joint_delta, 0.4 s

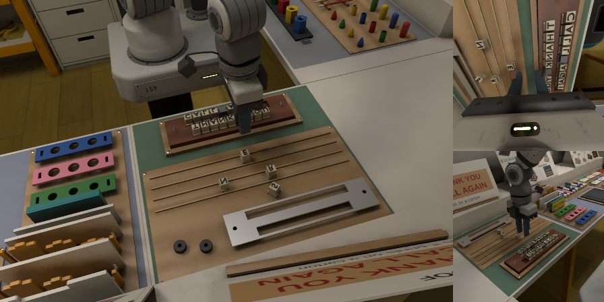R joints -17 16 126 1 38 107, 447 120 868, 0 1 -100, -100 0 0, 26. Torso joints 415. Camera 921 -12 1349, -64 13 -75, 26 96 -6

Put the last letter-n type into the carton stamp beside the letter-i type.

R590583381493538411500
